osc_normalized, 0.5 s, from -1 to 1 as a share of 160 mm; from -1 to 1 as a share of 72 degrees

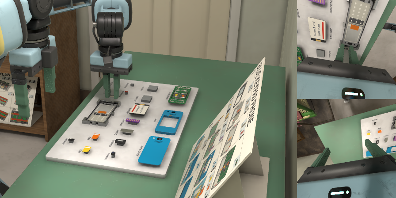R 387 -192 1018, 0 0 -100, 0 100 0, 110. L 413 211 850, 0 0 -100, -100 0 0, 15. Base. Camera 832 -1027 1468, -22 87 -44, 97 25 1

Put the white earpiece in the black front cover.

[0.000, 0.000, 0.000, 0.000, 0.000, 0.000, -1.00, -0.060, -0.036, -0.101, 0.000, 0.000, 0.000, 0.76, 0.000, 0.000, 0.000]
